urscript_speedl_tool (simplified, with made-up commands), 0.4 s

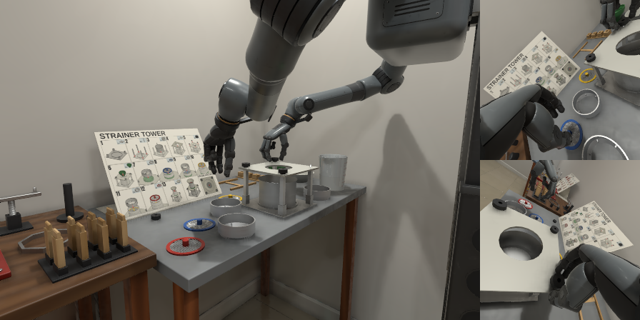R 138 154 1071, 2 100 3, -96 2 -29, 34, tips 17 21 123, 26 72 124, 6 72 124, -13 40 65. L -51 146 767, 0 100 -3, 53 -2 -85, 38, tips 17 -19 124, 26 -74 124, 6 -74 124, -13 -40 66. Base. Camera 312, 0 15 99, 100 0 0

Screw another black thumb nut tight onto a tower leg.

right: speedl(in_tool([-0.001, 0.004, -0.002, -0.04, -0.01, -1.73]), a=5)
right: rq_move(164)
right: set_thumb([0.000, 0.000, 0.000])
right: set_index([0.000, 0.000, 0.000])
right: set_middle([0.000, 0.000, 0.000])
right: set_ring([0.000, 0.000, 0.000])
left: speedl(in_tool([0.000, 0.000, 0.000, 0.00, 0.00, 0.00]), a=5)
left: rq_move(154)
left: set_thumb([0.000, 0.000, 0.000])
left: set_index([0.000, 0.000, 0.000])
left: set_middle([0.000, 0.000, 0.000])
left: set_ring([0.000, 0.000, 0.000])
set_base([0.000, 0.000, 0.000])
